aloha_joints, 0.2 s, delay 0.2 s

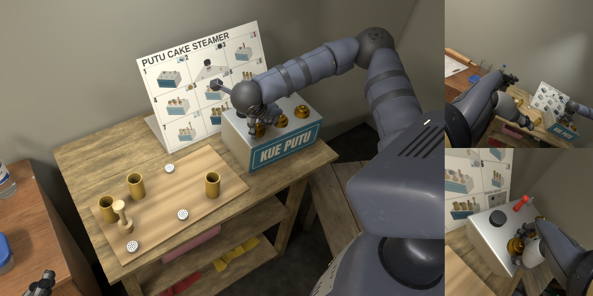R joints 113 51 -117 114 80 -108 148, 469 -331 134, 0 0 -100, -1 -100 0, 37, tips 11 20 124, 24 72 125, 6 72 125, -10 43 56, -22 42 51. L joints 28 42 49 133 100 -97 73, 349 292 401, 22 -92 -32, -97 -18 -15, 96, tips 15 12 123, 21 -106 124, 4 -106 125, -13 -107 122, -28 -104 102. Torso joints 624. Camera 133 315 859, 38 -54 -75, -80 -59 2
[0.486, 0.736, 0.849, 2.329, 1.749, -1.686, 1.279, 1.00, 0.015, 0.012, 0.123, 0.021, -0.106, 0.124, 0.004, -0.106, 0.125, -0.013, -0.107, 0.122, -0.028, -0.104, 0.102, 1.965, 0.894, -2.045, 1.981, 1.393, -1.881, 2.578, 0.38, 0.011, 0.020, 0.124, 0.024, 0.072, 0.125, 0.006, 0.072, 0.125, -0.010, 0.043, 0.056, -0.022, 0.042, 0.051, 0.624]

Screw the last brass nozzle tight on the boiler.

[0.487, 0.737, 0.847, 2.326, 1.748, -1.685, 1.278, 1.00, 0.015, 0.012, 0.123, 0.021, -0.106, 0.124, 0.004, -0.106, 0.125, -0.013, -0.107, 0.122, -0.028, -0.104, 0.102, 1.963, 0.864, -2.049, 1.930, 1.457, -1.903, 2.661, 0.23, 0.025, 0.048, 0.116, 0.021, 0.058, 0.122, 0.006, 0.059, 0.120, -0.011, 0.042, 0.056, -0.022, 0.042, 0.051, 0.623]
